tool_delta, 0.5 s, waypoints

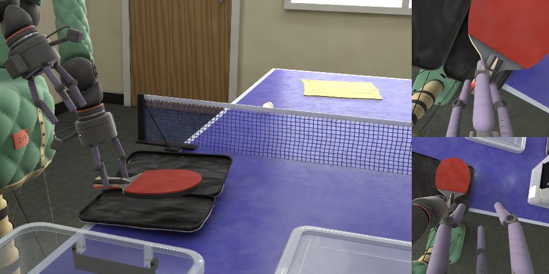R -264 297 1088, 54 83 -15, 34 -38 -86, 62. L -204 492 1212, 28 96 -7, 64 -24 -73, 45. Camera 567, 1 31 95, 100 -2 0

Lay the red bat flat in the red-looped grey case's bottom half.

R500500500500500499500 L494491543510493500491
